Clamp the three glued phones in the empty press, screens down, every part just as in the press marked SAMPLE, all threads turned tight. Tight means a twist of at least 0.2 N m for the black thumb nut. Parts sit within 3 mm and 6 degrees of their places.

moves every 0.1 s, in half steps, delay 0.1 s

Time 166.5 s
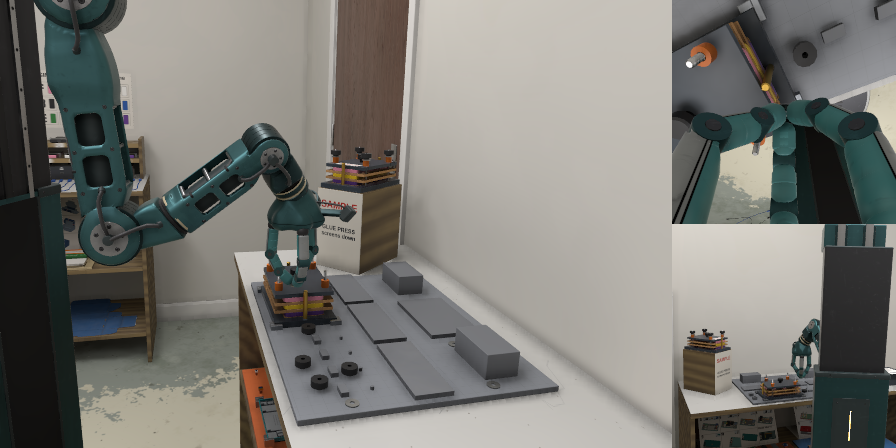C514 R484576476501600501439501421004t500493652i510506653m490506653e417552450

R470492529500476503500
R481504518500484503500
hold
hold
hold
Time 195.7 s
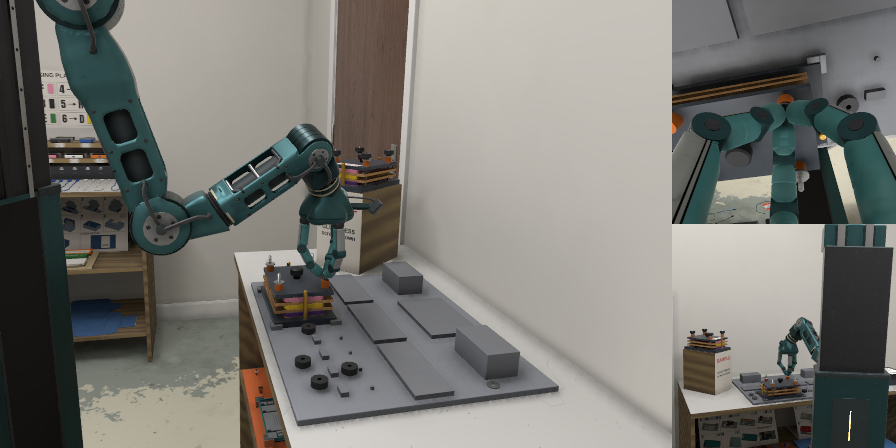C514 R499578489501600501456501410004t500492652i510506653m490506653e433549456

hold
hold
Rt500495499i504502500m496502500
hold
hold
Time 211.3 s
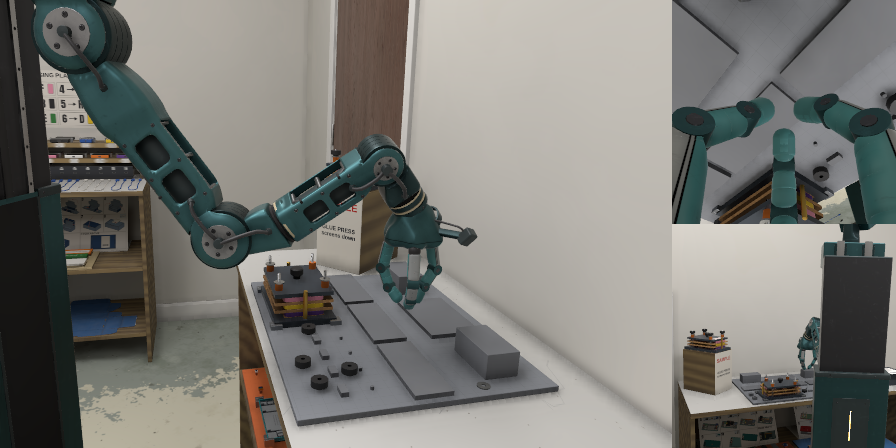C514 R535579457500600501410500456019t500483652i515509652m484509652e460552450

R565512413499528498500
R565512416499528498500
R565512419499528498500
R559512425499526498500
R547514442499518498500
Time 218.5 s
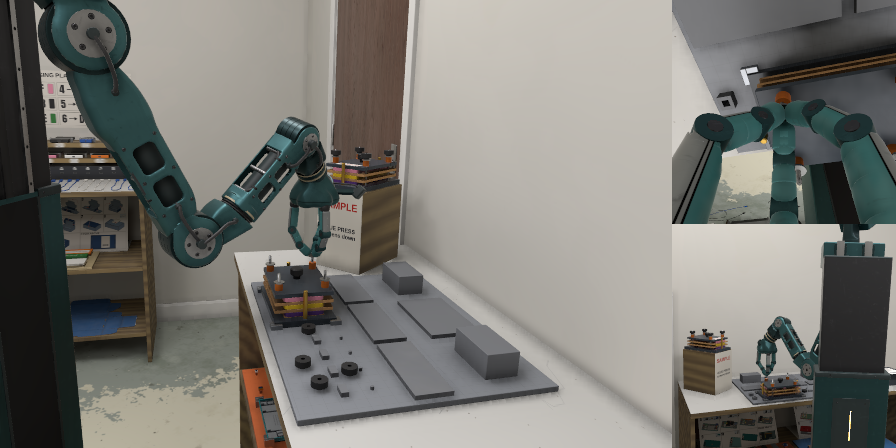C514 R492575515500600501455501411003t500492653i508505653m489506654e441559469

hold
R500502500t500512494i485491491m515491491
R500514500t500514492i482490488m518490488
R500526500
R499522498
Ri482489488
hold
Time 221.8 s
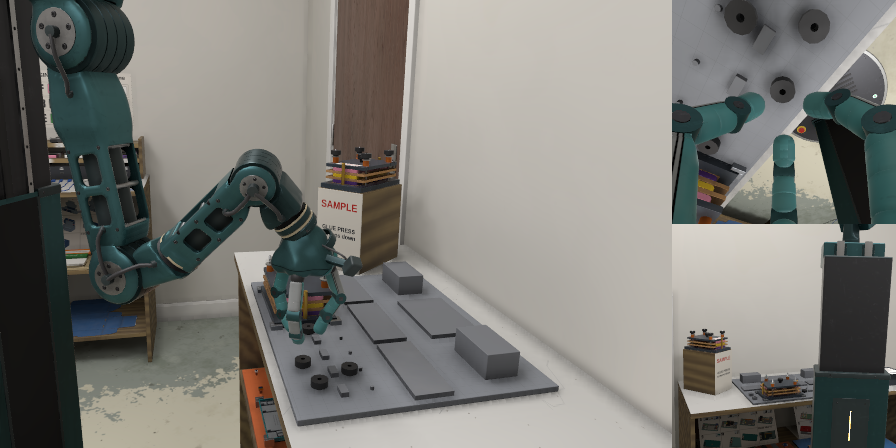C514 R491584438500600500405500468034t500474652i522513652m478513652e423566446

hold
R500518503
R500538503
R500548503502500499500
R500546500
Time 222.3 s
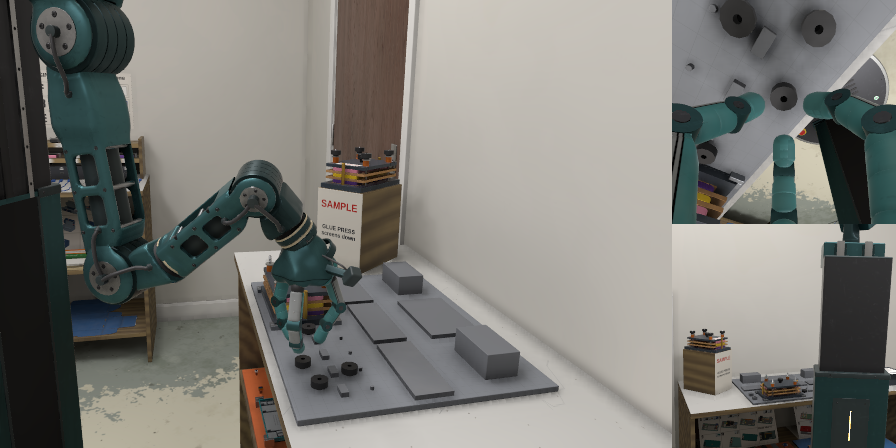C514 R491589439500600500405500468034t500474652i522513652m478513652e421566447

R500540500
R500528500
R498514501
hold
R500500500
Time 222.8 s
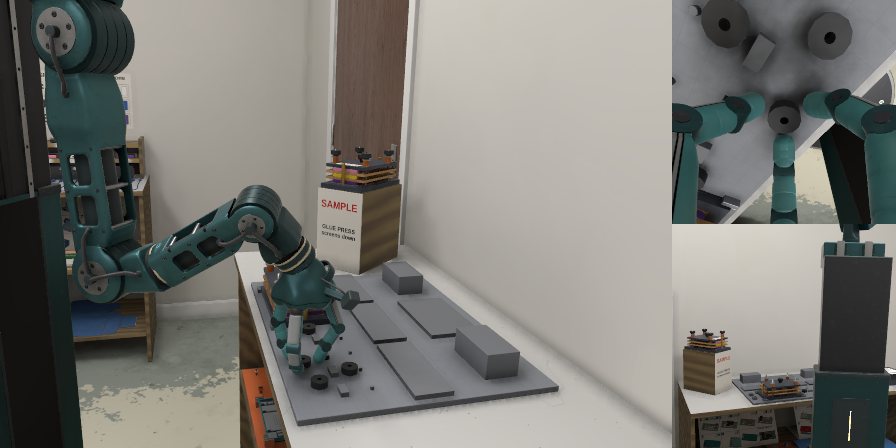C514 R491597439500600501405500468034t500474652i522513652m478513652e416566448

hold
Rt500502500i498499500m502499500
Rt500504500i496498500m504498500
Rt500504500m504497500
Rt500504500i496498500m504497500
Rt500504500i496498500m504497500
Rt500504500i496498500m504497500
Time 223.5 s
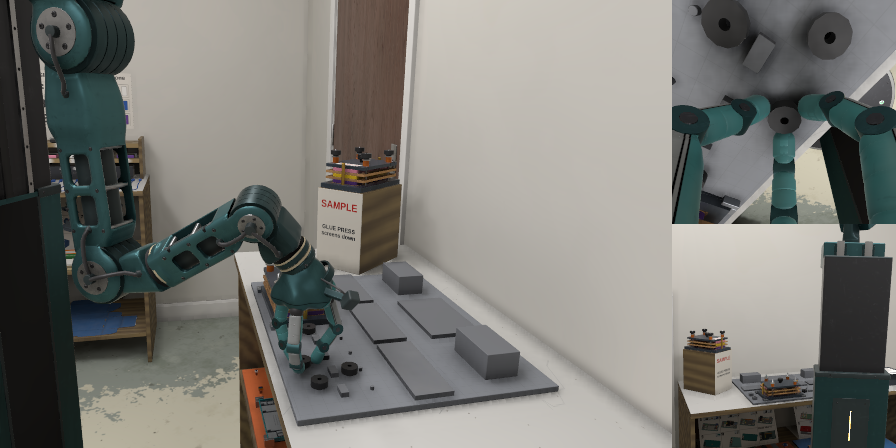C514 R491597439500600501405501468024t500479652i518511652m483510653e416566448

Rt500499500i500500501m505497500
Rt500503499i496498498m504498498
Rt500507497i491495495m509495495
Rt500509496i489494494m509495494
Rt500507497i490494495
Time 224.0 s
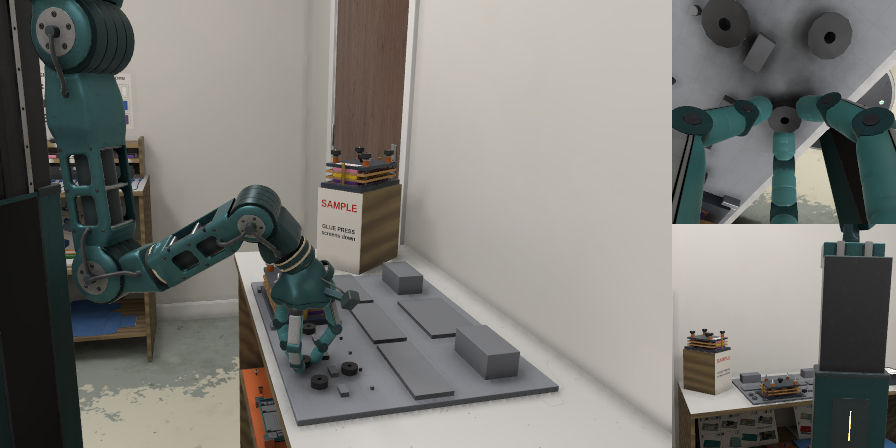C514 R491597439500600501405501468020t500481652i517510652m485509652e416566448

hold
hold
R500498500
R500490500e500490500
R500476500e500478500
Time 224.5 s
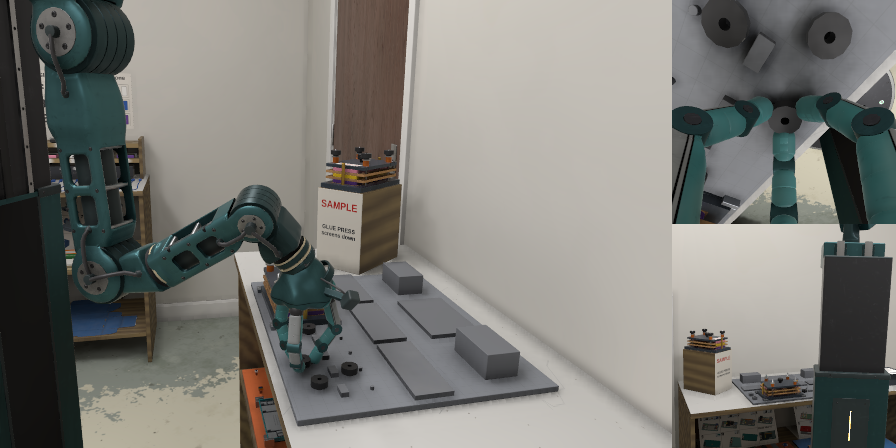C514 R491596439500600501405501468020t500481652i517510652m485508652e416566448

R500464500e500464500
R500456500e502458499
R500446500e504456499
R500448500e504458499
R500454500e503458500
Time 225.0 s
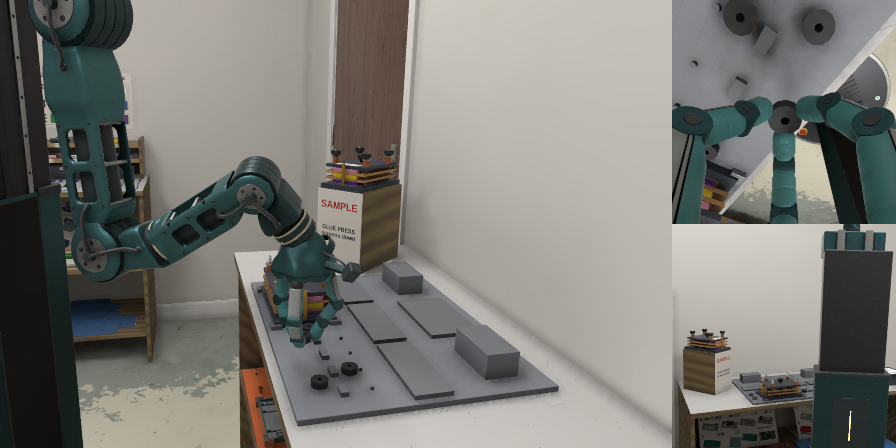C514 R491585439501600501405501468020t500481652i517510652m485508652e416558448

R500458500e500458500
R500460500e498458501
R500460500e500458500
R500458500e500458500
R500456500e500458500
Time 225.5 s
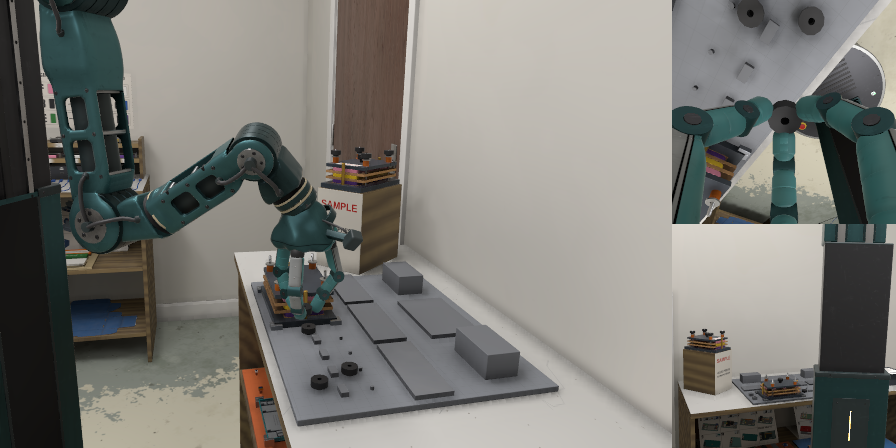C514 R491574439500600501405501468020t500481652i517510652m485508652e417546448

R500458500e500458500
R500458500e500458500
R500460500e498458501
R500460500e498458501
R500460500e498458501
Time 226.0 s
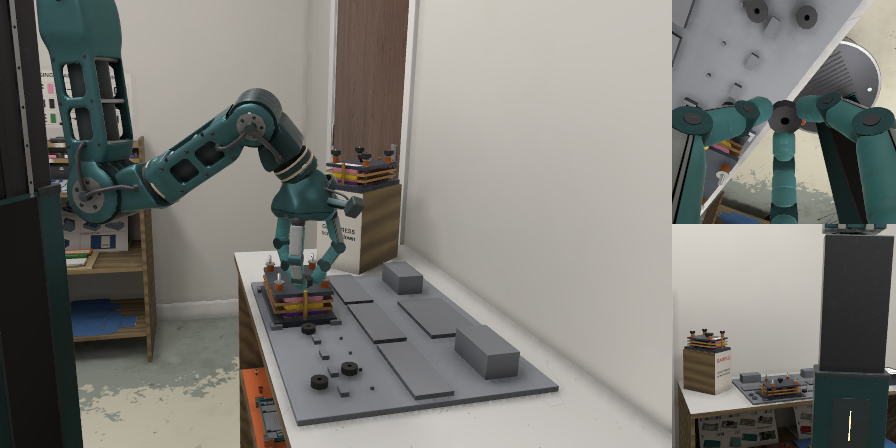C514 R491563439501600501405501468020t500481652i517510652m485508652e417535448

R500458500e500458500
R500462500e498458501
R500470500i491493495m508496496e494458502
R500480500i491493495e494470502
Ri491493495
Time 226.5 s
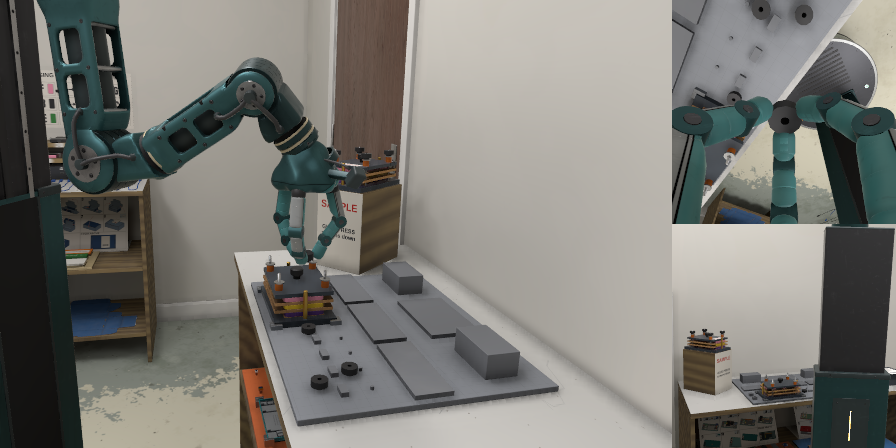C514 R491553439500600501405501468020t500481652i517510652m485508652e416524448

Ri491493495
Ri491493495
Rt500507497i490493495
Ri490493495m509496496
R499502506500496500500i490492494
R493508525500484500500i490492494m509495496
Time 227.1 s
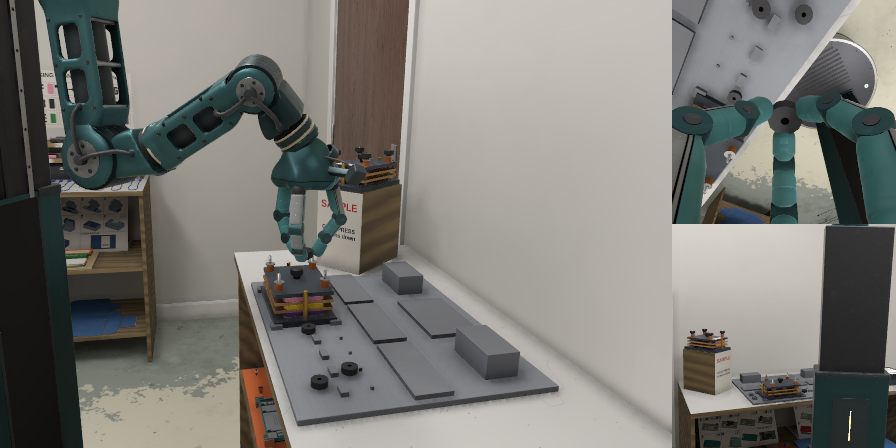C514 R491553439501600501405501467020t500481652i517510652m485508652e416523448

R486514542500472500500t500508497i489492494
R482518553500464500500i489492494m510495495
R482520557500462500500t500508496i489492494m510495495
R482522557500460500500i489492494m510495495
R482522557500460500500t500509496i489491494m511495495
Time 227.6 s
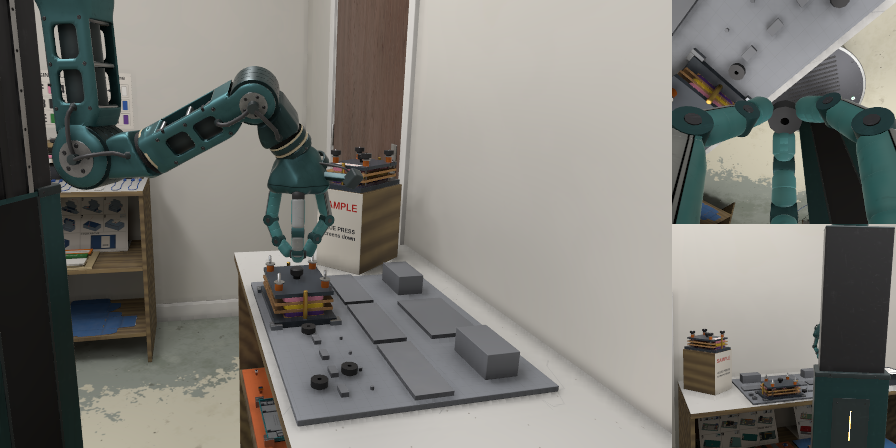C514 R487557451500600500418500442020t500482652i516510652m485509652e412523449

R482520557500460500500i488491494
R482520557502460499500i488491493m511494494
R482520557503460500500i487491493m512494494
R482520557501462502500t500509496i487490493m512494494
R484520556500462500500i487490493m512494494
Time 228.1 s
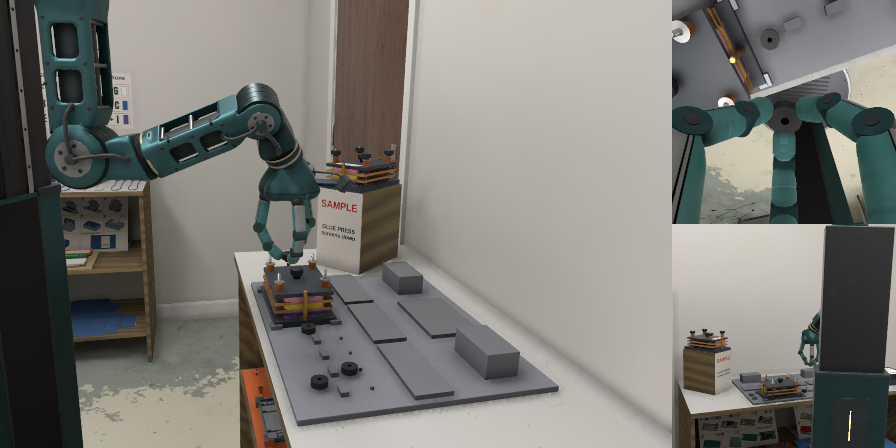C514 R483563466500600500445500417020t500482652i517510652m485508652e409523449

R481520556502460499500i487490492m512494494
R482520557503460500500i487490492m512494494
R483522552501464502500i487490492m512494494
R488528541500472500500i487490493m512494494
R493530527502480499500i487490493m512494494
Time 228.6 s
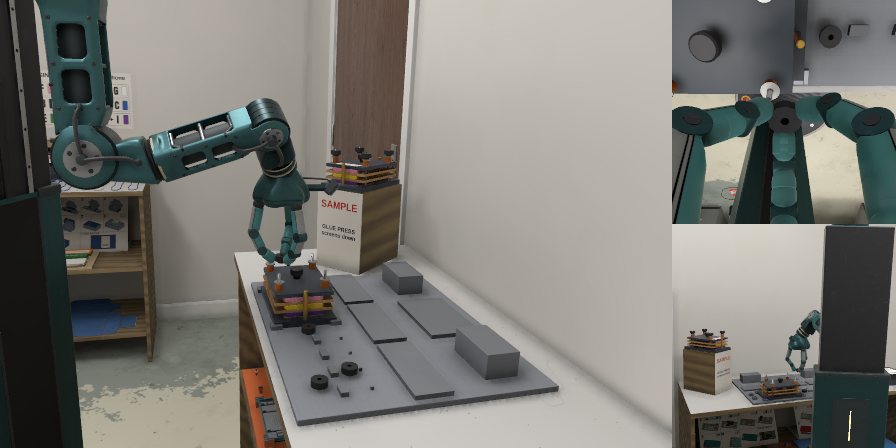C514 R478569480500600500476500403019t500482652i516509652m485508652e410523449

R497518512i487490493m512494494
Ri487490493m512494494
R498500501i487490493m512494494
Ri487490493m512494494
R500500500i487490493m512494495
Rt501511495i485489491m514493493
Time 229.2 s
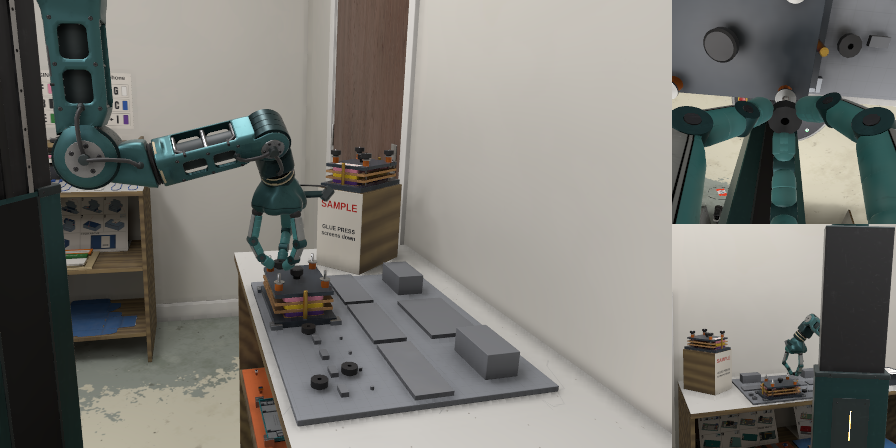C514 R478572483501600501482501402019t500482652i516510652m485508652e410523449

R499504498i485489491m514493493
R496508498i484489491m514493492
R496512498i484489491m514493492
R499512498i484489491m514493492
R500512500i484488491m514493493
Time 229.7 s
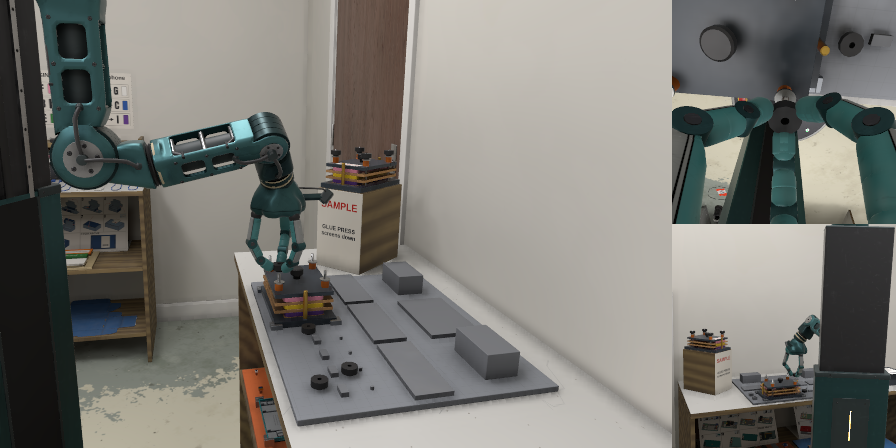C514 R477574483501600501482501402019t500482652i516510652m486508652e410523449

R500512500i484488491m514493493
R500516500i484488491m514493493
R500518500i485488491m514493493
R500512500i485488491m514493493
Ri485488490m514493492
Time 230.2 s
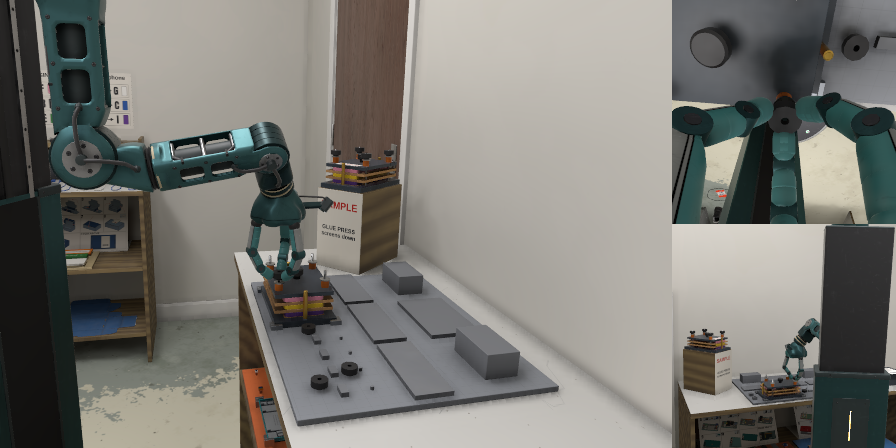C514 R477577483501600501482501402019t500482652i516509652m486508652e410523449

Rt501511495i485488491m515493492
Rt501511495i485488491m514493492
Rt500508497i490492495m510496496
Rt500502499i498498499m502499499
Rt500499500i501500500m499500500
Rt500498500i501501500m499501500
Rt500498500i501501500m499501500
Rt500498500i502501500m498501500
Rt500497500i502501500m497502500
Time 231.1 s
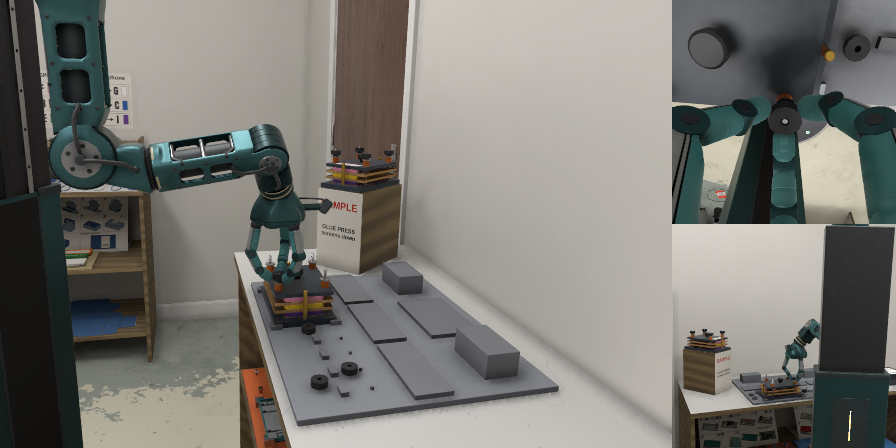C514 R477578483501600501482501402024t500479652i518511652m484509652e410523449

Rt500498500m498501500
Rm497502500
Rt500499500
R500500500498496501500i501501500m498501500
R500500500498488501500
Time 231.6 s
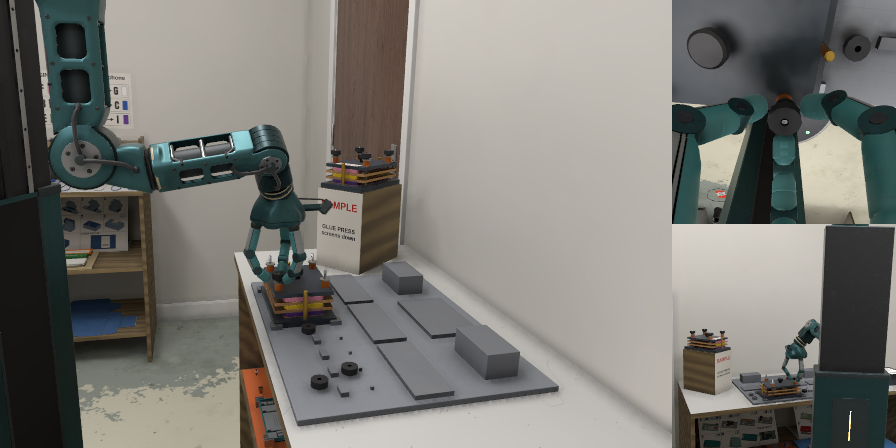C514 R477578483501600501482501402029t500477652i520512652m480511652e409523449

R502502499500480500500
R503502500500474500500
R502502499501474502500
R500502500501476502500m499500500
R500502503498480501500
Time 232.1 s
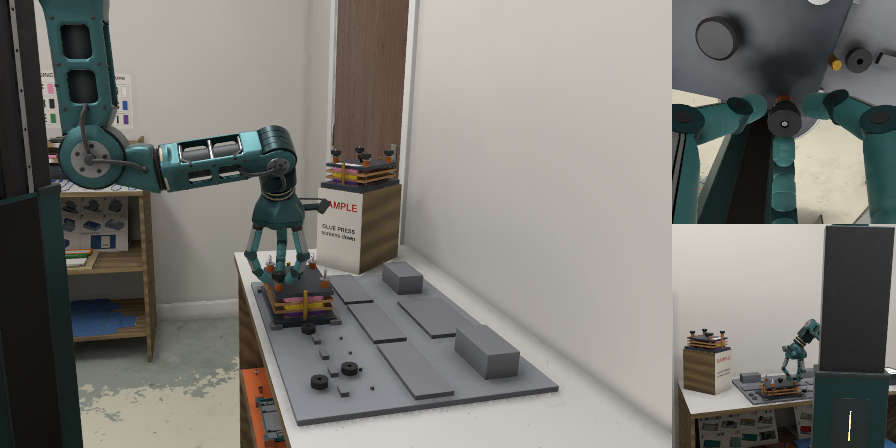C514 R477578483500600500500500400031t500476652i521512652m480512652e413523450

R499500516
R494500526
R484500529
R480500520
R493500497
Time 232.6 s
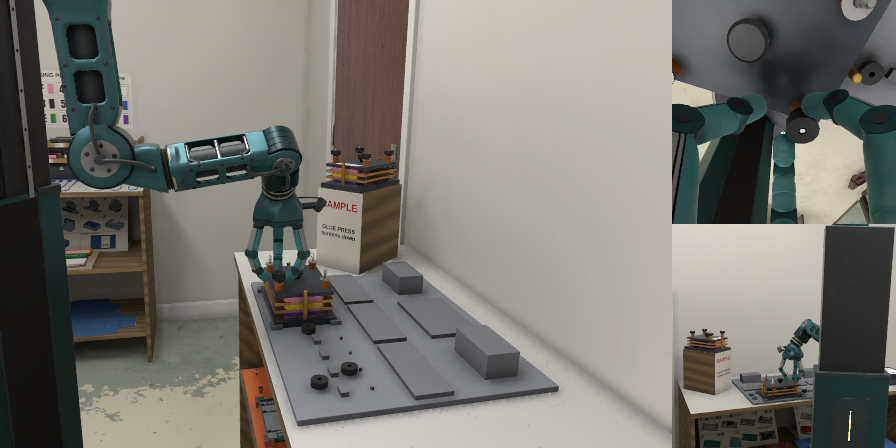C514 R476579487500600499509500400033t500476652i522513653m479512652e415523450

R504500478i496497499
R498500467i494497498
R485500466i495497499
R471502477
R470500482i494497498
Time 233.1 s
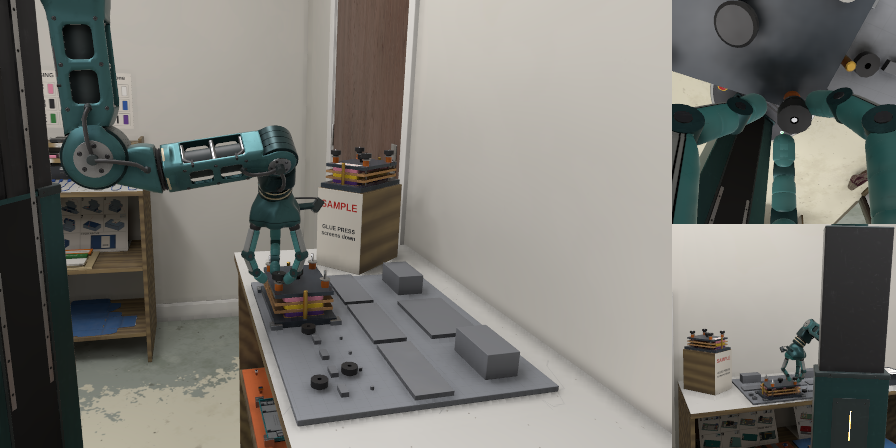C514 R475578483500600500509500400034t500476652i524514653m479512652e412523449

R491500474i493496498
R514500472i493496497
R525500494500500500500i499499499
R525502517i502501500
R533500518t500499501i503502501
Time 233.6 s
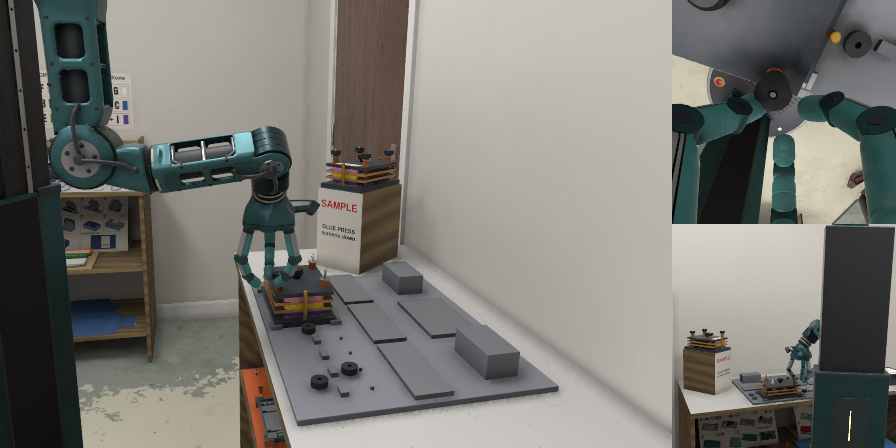C514 R474579478499600500509500400029t500476652i518510651m479512652e411523449

R541498505
R538500487
R530500483t500504499
R526500506t500506498
R516500525t500507498
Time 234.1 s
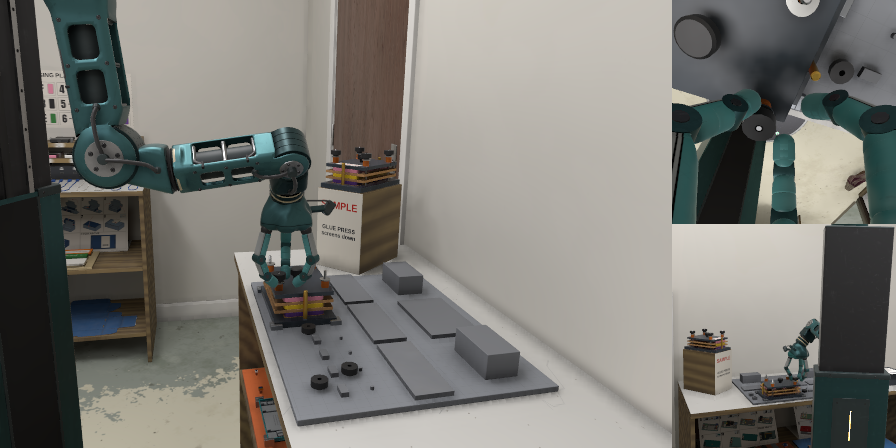C514 R481579479499600500509500400035t500471654i521512652m479512652e418522450

R494500522t500503499
R474500512t500499500
R468500518
R475500530
R493500537
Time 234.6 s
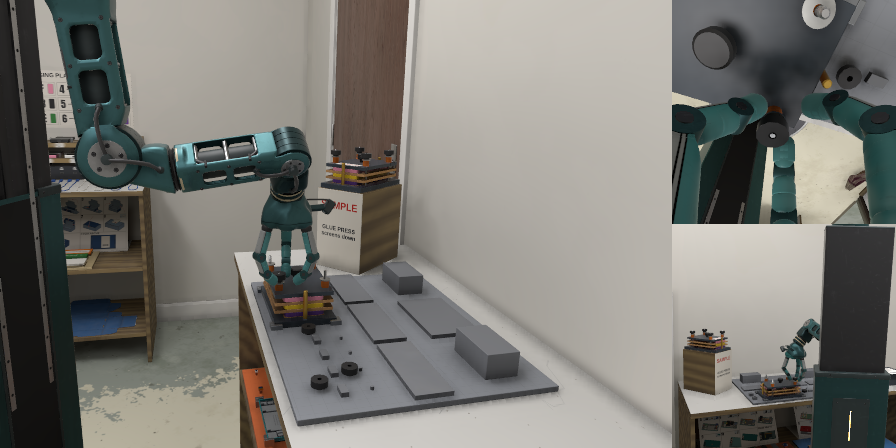C514 R480579483500600500509500400033t500476652i521512652m477513653e417522451

R499498533m504498499
R483500515
R469500498m505497499
R482500481m502499499
R499498471m499500500
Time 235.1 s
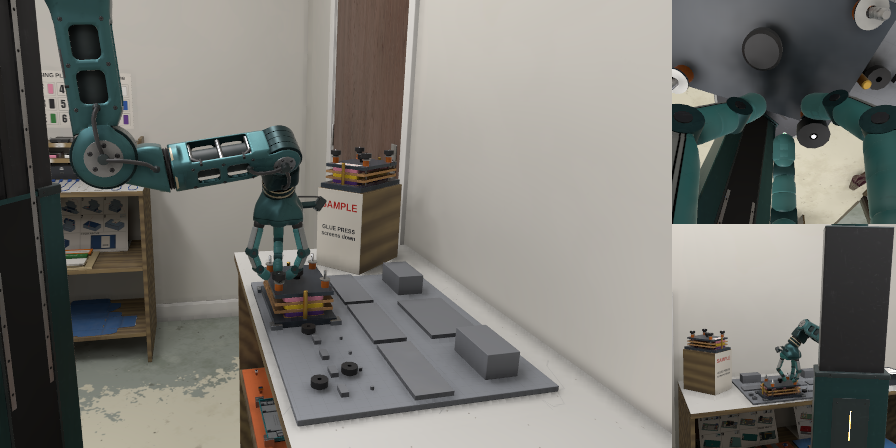C514 R476579489500600500508500400032t500476652i521512652m479512652e414523450

R497502462
R484502465
R472502476i496498499
R470500482
R491500474i494497499
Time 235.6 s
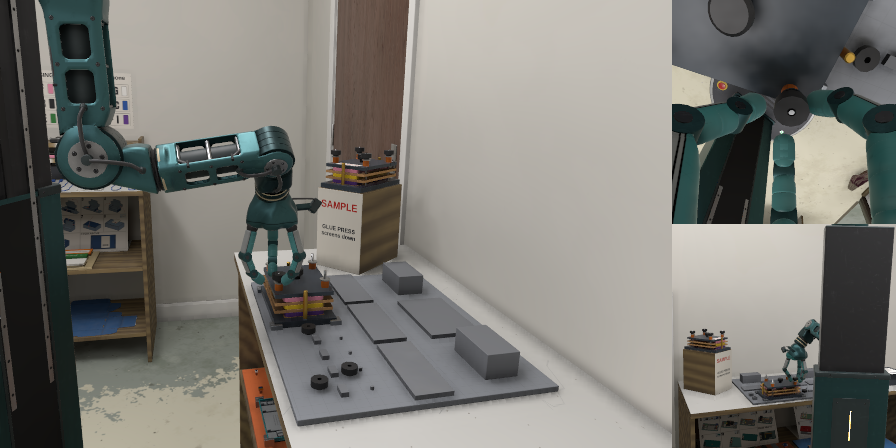C514 R474579482500600500509500400035t500476652i525514653m479512652e410523449

R514500472
R525500494i498499499
R525502517i501501500
R533500518
R541498505
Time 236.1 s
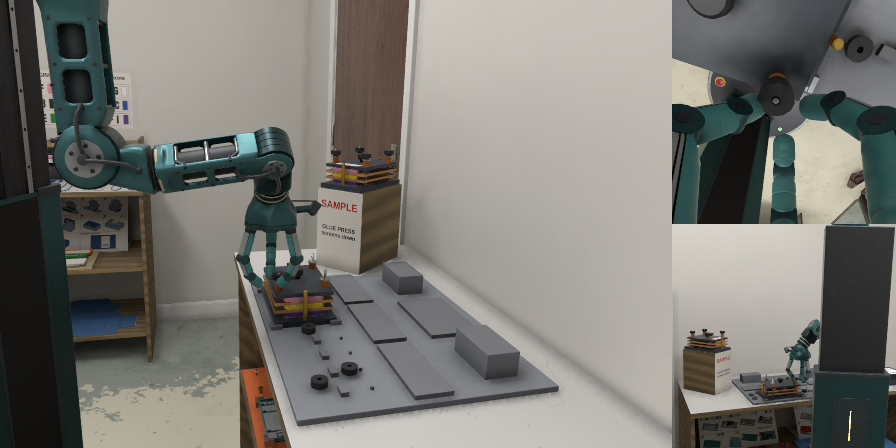C514 R474579479499600500509500400031t500475652i520511652m479512652e412523449

R538500487
R530500483t500504499
R526500506t500506498
R514500527t500507498
R492500523t500503499
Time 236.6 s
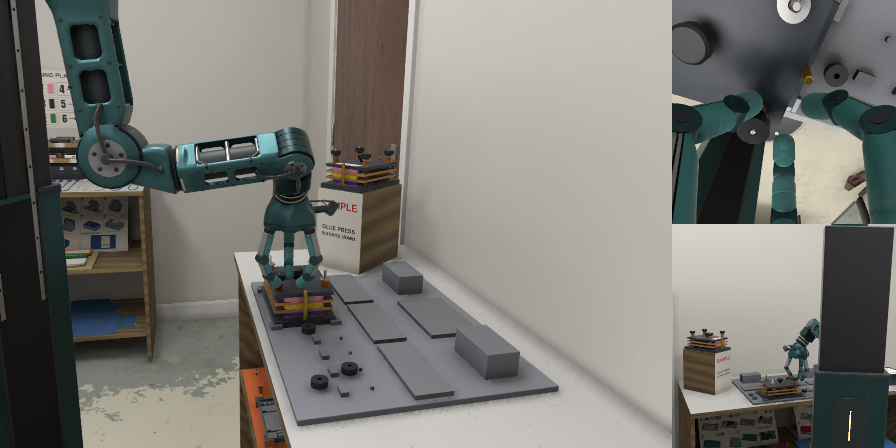C514 R483579479499600500508500400033t500474653i521512652m479512652e419522451

R474500512t500499500
R468500518t500498501
R477500529
R493500537
R499500533m504498499
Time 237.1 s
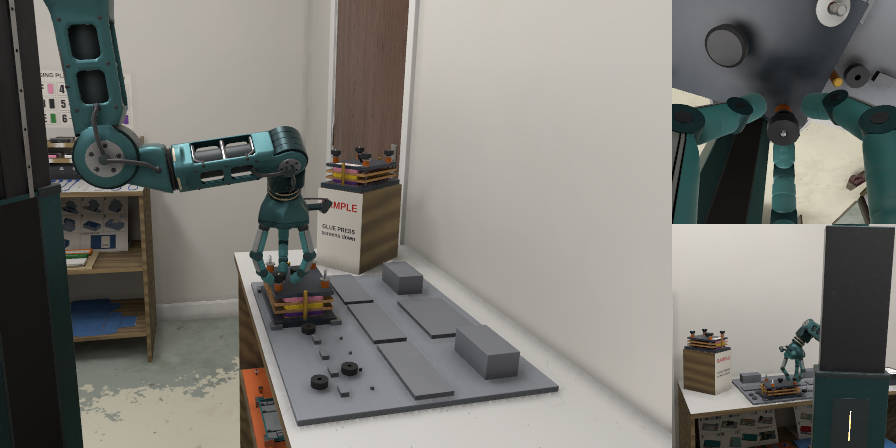C514 R479579485500600500509500400034t500476652i521512652m476514653e417523451

R485500516
R469500498m505497499
R482500481m502499500
R499498471m499500500
R497500462
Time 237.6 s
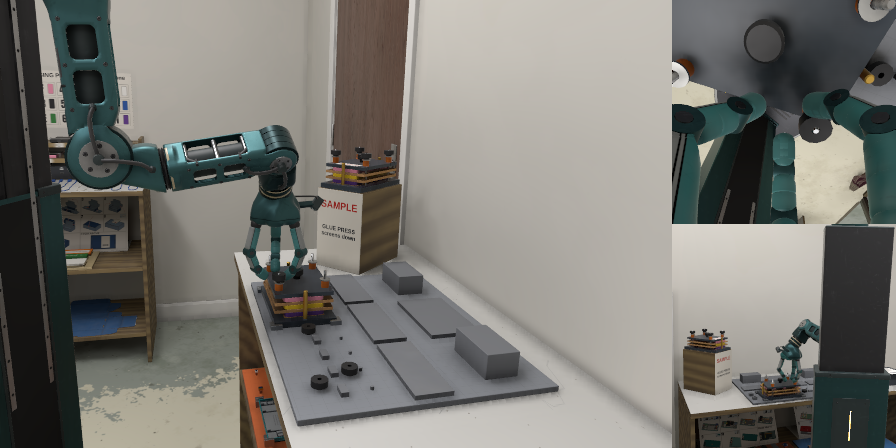C514 R475578488500600500509500400032t500475653i522513653m480511652e414523450

R484502465
R472502476i496498499
R470500482
R491500474i494497498
R514500472
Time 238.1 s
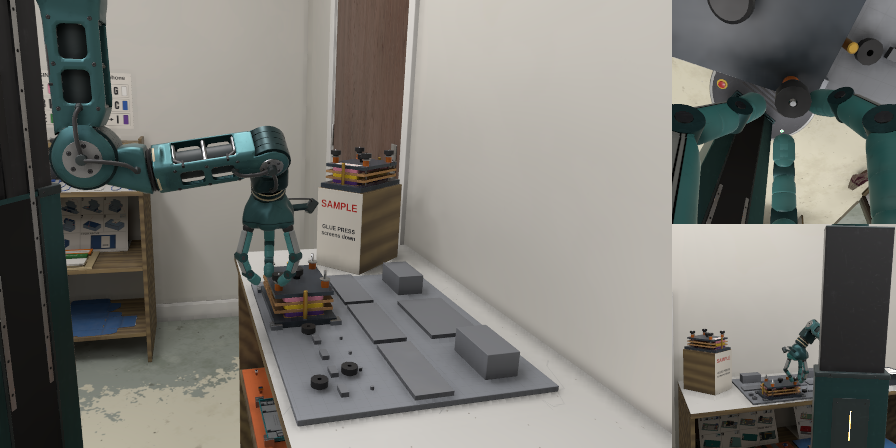C514 R472579481500600500509500400035t500475653i525514654m479512652e409523449

R525500494i498499499
R523502515i501501500
R533500518
R541500505i501501501
R538500487
